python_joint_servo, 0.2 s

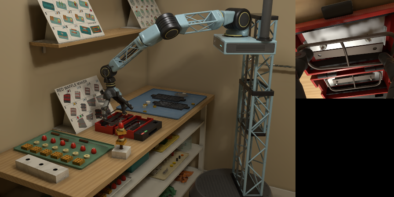R joints -32 89 -44 64 -113 -57 -71, 824 150 86, -10 7 -99, -68 -73 2, 133, tips 0 -76 177, 30 125 157, 0 80 178, -30 124 157. Torso joints 844. Camera 612 2224 825, 0 -96 -29, -100 0 0
arm.servo_j([-0.556, 1.555, -0.773, 1.123, -1.979, -1.003, -1.237])
arm.gripper.move(0.133)
arm.move_thumb(0.000, -0.076, 0.177)
arm.move_index(0.030, 0.125, 0.157)
arm.move_middle(0.000, 0.080, 0.178)
arm.move_ring(-0.030, 0.124, 0.157)
torso.move(0.844)

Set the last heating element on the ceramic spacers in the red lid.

arm.servo_j([-0.556, 1.553, -0.772, 1.127, -1.976, -1.000, -1.239])
arm.gripper.move(0.152)
arm.move_thumb(0.000, -0.103, 0.167)
arm.move_middle(0.000, 0.121, 0.156)
